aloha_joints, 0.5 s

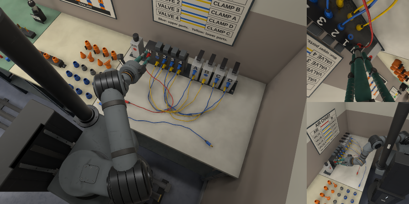R joints -15 -115 75 85 61 -60 90, -59 618 118, -5 91 -40, 3 -40 -92, 27. Torso joints 874. Base. Camera 304 59 979, -22 35 -91, 90 43 -5
[-0.257, -2.010, 1.306, 1.482, 1.063, -1.039, 1.572, 0.21, 0.874, 0.000, 0.000, 0.000]

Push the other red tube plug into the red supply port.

[0.018, -2.030, 1.193, 1.737, 0.354, -1.102, 1.848, 0.21, 0.874, 0.000, 0.000, 0.000]
